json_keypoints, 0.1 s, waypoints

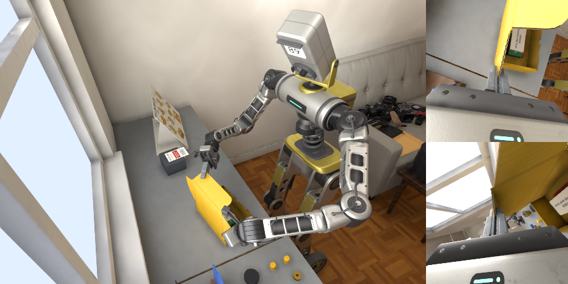R 532 -13 227, 59 78 -21, -28 -4 -96, 2. L 535 222 156, 8 -58 -81, -99 -15 1, 2. Base. Camera 760 711 1000, -29 -73 -62, -90 42 -8
{"right": {"points": [461.1, -106.8, 251.9, 534.9, -12.7, 237.8, 528.7, -13.6, 216.7]}, "left": {"points": [525.6, 291.9, 253.3, 524.6, 220.2, 156.4, 546.4, 223.5, 156.3]}, "base": [0.0, 0.0, 0.000]}

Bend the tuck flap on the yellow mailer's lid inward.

{"right": {"points": [458.1, -106.6, 238.4, 532.9, -12.4, 232.4, 529.2, -13.0, 212.4]}, "left": {"points": [526.4, 291.5, 254.1, 525.1, 220.3, 156.9, 544.9, 223.3, 156.6]}, "base": [-0.7, 0.1, -0.001]}
